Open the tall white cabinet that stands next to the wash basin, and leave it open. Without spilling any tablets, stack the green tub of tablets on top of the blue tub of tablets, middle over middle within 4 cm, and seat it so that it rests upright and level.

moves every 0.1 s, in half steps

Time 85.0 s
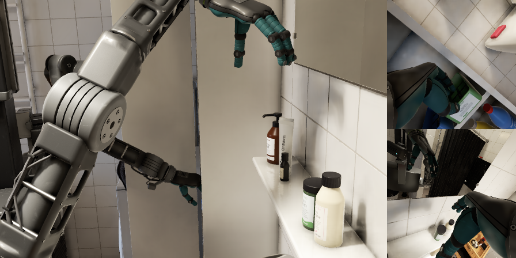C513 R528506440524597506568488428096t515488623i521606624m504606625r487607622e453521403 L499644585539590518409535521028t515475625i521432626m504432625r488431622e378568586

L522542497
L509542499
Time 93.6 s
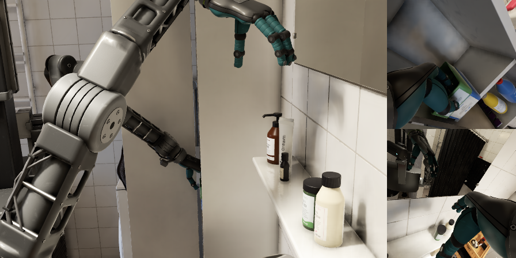C513 R528506440524597506568488428096t515488623i521606624m504606625r487607622e453521403 L500642615515597520402512515023t515473624i521434626m503436624r488436622e412545569

Lm501498501
Li500501500
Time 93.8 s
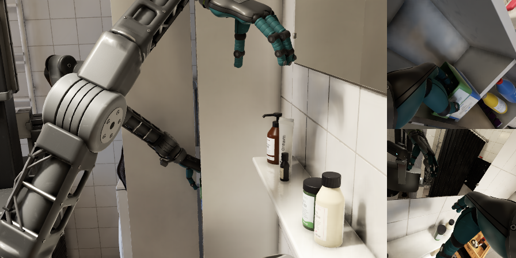C513 R528506440524597506568488428096t515488623i521606624m504606625r487607622e453521403 L500642615515597520402512515025t515474625i521433626m504435625r488433622e412545569

L500496500i500501500m500499501
L500484500
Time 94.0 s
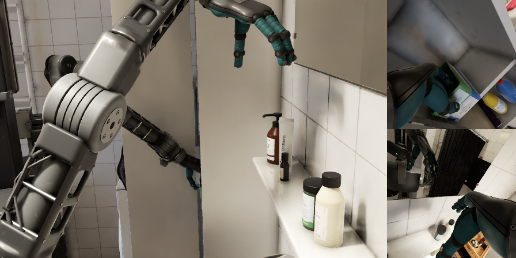C513 R528506440524597506568488428096t515488623i521606624m504606625r487607622e453521403 L500642615515597520402512515025t515473625i521433625m504434625r488433622e412545569

L500468500
L491454497
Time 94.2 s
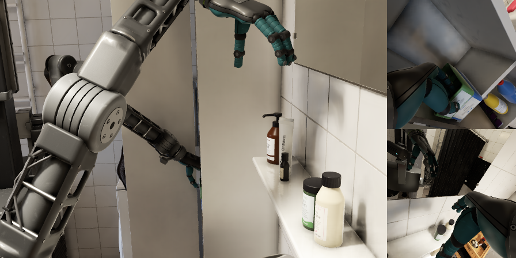C513 R528506440524597506568488428096t515488623i521606624m504606625r487607622e453521403 L500639615515597520402512516025t515473625i521434626m504434625r488433622e412543567

L474450495e473466482
L445460489e440464489
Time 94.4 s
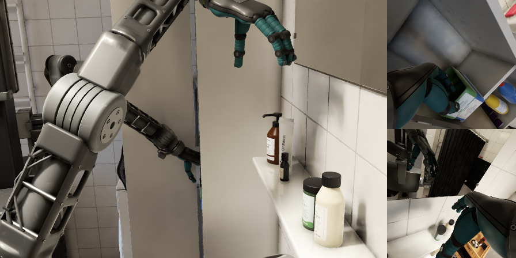C513 R528506440524597506568488428096t515488623i521606624m504606625r487607622e453521403 L498633614515597520402512516025t515473625i521434626m504434625r488433622e409539565

L418474486e422466492
L410484483e421468489
